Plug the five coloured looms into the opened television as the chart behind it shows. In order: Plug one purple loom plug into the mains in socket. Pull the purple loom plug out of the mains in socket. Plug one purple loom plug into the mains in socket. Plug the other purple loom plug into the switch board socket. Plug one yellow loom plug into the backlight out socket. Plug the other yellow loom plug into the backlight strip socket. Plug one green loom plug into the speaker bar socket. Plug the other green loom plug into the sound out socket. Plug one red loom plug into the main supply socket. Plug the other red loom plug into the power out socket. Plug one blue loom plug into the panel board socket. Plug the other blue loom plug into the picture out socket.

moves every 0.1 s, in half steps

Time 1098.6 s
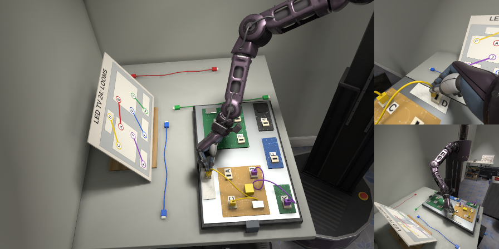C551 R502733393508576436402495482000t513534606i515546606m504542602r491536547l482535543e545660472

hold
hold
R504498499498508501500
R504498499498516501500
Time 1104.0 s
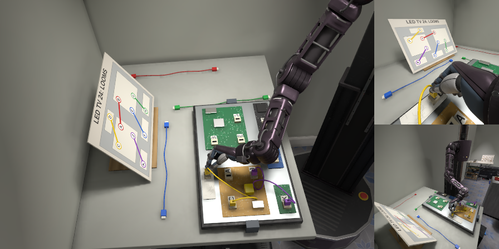C551 R503734394438571467448494585000t513534606i515546606m504542602r491536547l482535543e573686444

hold
R502500499500502500500
R502500499500504500500e509502490
R502500499500506500500e513502485
R502500501500506500500e512502487
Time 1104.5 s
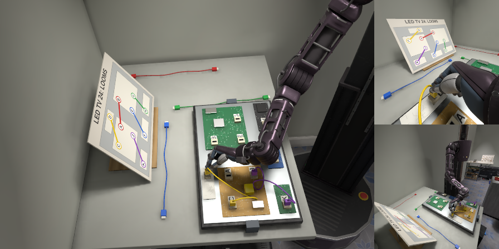C551 R503734394437571469450494587000t513534606i515546606m504542602r491536547l482535543e575687443

R502500499500506500500e510500486
R502502499500506500500e509500484
R502502499500506500500e509498484
R502502501500506500500e507498485
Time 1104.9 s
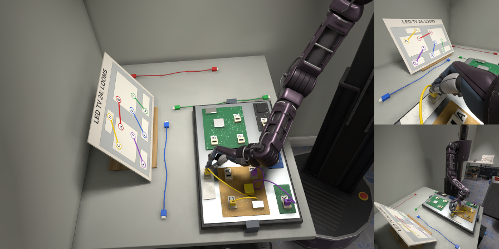C551 R503734394436571471454494589000t513534606i515546606m504542602r491536547l482535543e577687440

R502502501500506500500e504498487
hold
R501502498500502500500
hold
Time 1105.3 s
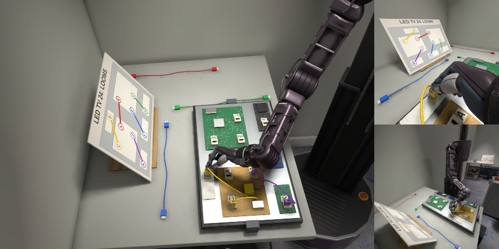C551 R503734394435571473456494590000t513534606i515546606m504542602r491536547l482535543e577686438

hold
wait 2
R502502501
R502504501
hold
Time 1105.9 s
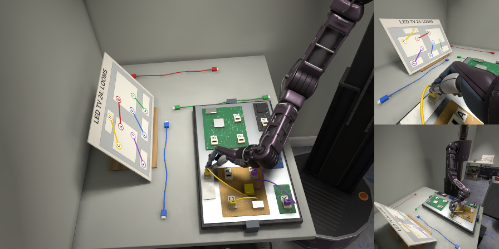C551 R503735394435571473456494590000t513534606i515546606m504542602r491536547l482535543e577686438

R502506501m500500501
hold
Rm499500501
hold
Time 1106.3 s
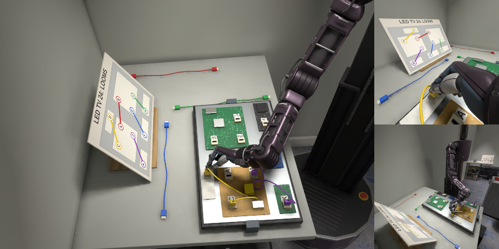C551 R503735394435571473456495590000t513534606i515546606m504542602r491536547l482535543e577686438

hold
Rm500502501
hold
Rm501503502
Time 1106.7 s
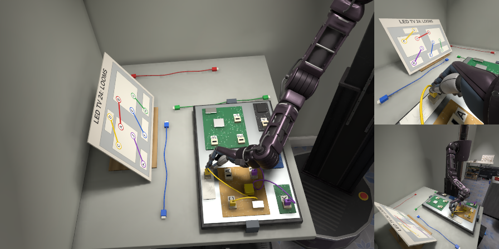C551 R503735394435571473456495590000t513534606i515546606m503542602r491536547l482535543e577686438

hold
Rm501504502
hold
Rm499504501
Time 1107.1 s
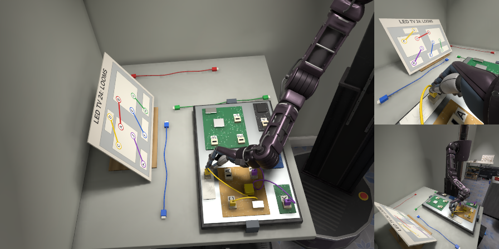C551 R503735394435571473456495590000t513534606i515546606m504542602r491536547l482535543e577686438

hold
hold
Rm499501502
Rm499499501
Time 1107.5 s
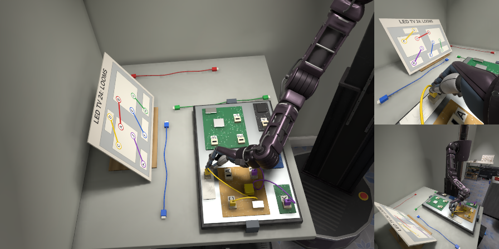C551 R503735394435571473456495590000t513534606i515546606m503543602r491536547l482535543e577686438

R500504500501500496500m500498500
R500504500503498490500m501498500
R499502498502498486500
R498502499503498484500m501500501
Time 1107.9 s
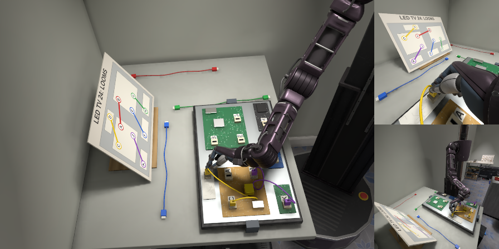C551 R503735394440575473455497589000t513534606i515546606m504541603r491536547l482535543e577686438

R498502499503498482500m500501500
R500502500505496483500
R500502500505496485500
R500502500503498484500
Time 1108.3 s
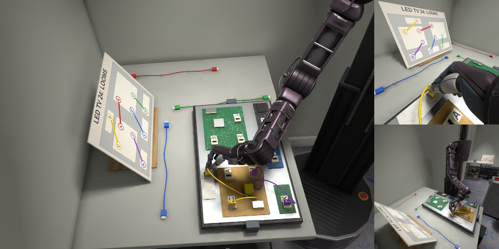C551 R503735394449582474453499588000t513534606i515546606m504542602r491536547l482535543e575685437

R501502498503496484500
R498502499505492485500
R498502499504488487500e498500501
R498502501502488486500
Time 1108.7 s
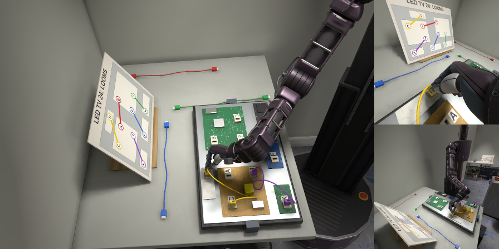C551 R502734394459587473448502585000t513534606i515546606m504542602r491536547l482535543e574684437

R500502500502488486500e502502501
R500502500504488487500
R500502500504488487500e501498496
R498502501502490486500
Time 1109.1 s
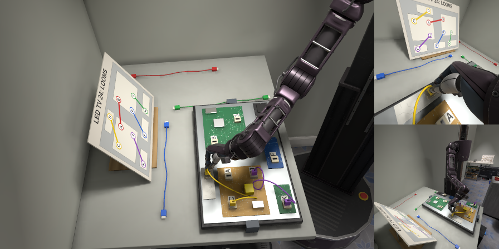C551 R502734394470591472442506581000t513534606i515546606m504542602r491536547l482535543e574685438

R500502500502492488500
hold
R502504501501498498500
hold
hold
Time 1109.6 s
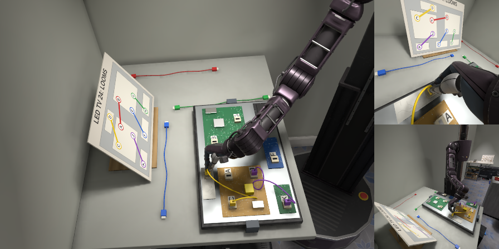C551 R502734394474592471440508579000t513534606i515546606m504542602r491536547l482535543e574684437

hold
R500504500502490499500
R499504502503482497500
R499504502501478496500
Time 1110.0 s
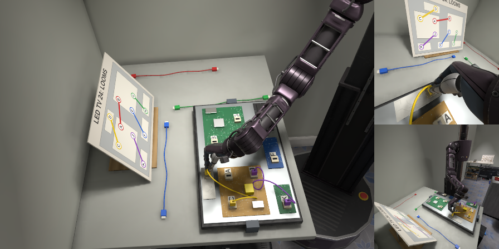C551 R502735394478593471434508574000t512534606i515546606m504542602r491536547l482535543e573685440

R499502502501478496500
R499502502502476494500
R500502500503476497500
R500502500503476497500
